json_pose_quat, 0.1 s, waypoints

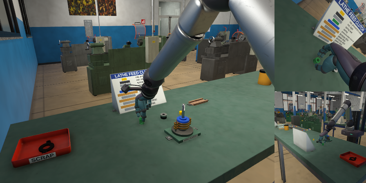R 660 -1 37, 0 -1 -100, 96 -27 0, 33, tips 15 23 124, 24 70 125, 6 71 125, -10 40 66, -21 39 60. Base. Camera 73 385 395, 80 -50 -32, -54 -84 -3
{"arm": {"position": [0.660, -0.001, 0.037], "rotation": [0.002, 0.798, 0.603, -0.002], "gripper": 0.033, "thumb": [0.015, 0.023, 0.124], "index": [0.024, 0.070, 0.125], "middle": [0.006, 0.071, 0.125], "ring": [-0.010, 0.040, 0.066], "little": [-0.021, 0.039, 0.060]}, "base": [0.000, 0.000, 0.000]}

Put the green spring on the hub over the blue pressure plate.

{"arm": {"position": [0.660, 0.001, 0.024], "rotation": [0.002, 0.801, 0.599, -0.001], "index": [0.023, 0.070, 0.125], "ring": [-0.010, 0.041, 0.066]}, "base": [0.000, 0.000, 0.001]}
